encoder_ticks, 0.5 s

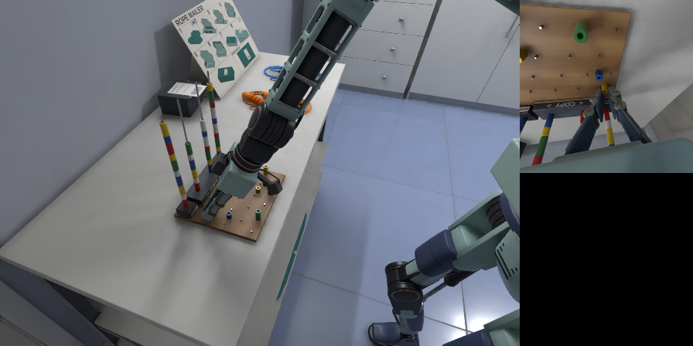R joints 29 60 25 99 60 -10 -86, 655 -74 817, 50 4 -87, -6 100 1, 12. Torso joints 421. Camera 482 362 1379, 9 -71 -70, -99 -11 -1
2381,2734,2334,3178,2732,1930,1064,12,421

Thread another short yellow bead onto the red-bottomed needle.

2322,2653,2256,3204,2803,1994,1061,9,421
